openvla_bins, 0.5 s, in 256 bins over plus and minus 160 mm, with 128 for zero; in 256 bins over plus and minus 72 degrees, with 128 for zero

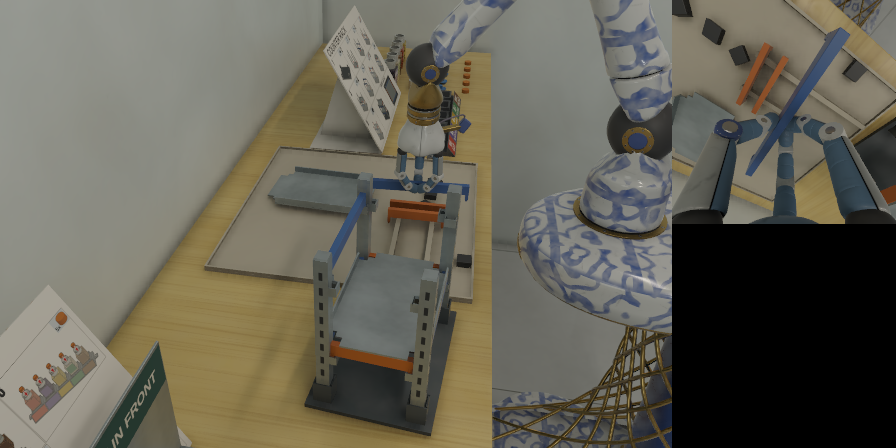R 160 -76 1240, 1 78 62, -15 62 -77, 4, tips 0 -15 146, 6 5 144, -4 5 145. Base. Camera 749, 0 -84 -55

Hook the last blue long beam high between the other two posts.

128 57 60 127 111 117 21 128 128 128 128 128 128 128 128 128 128 128 128
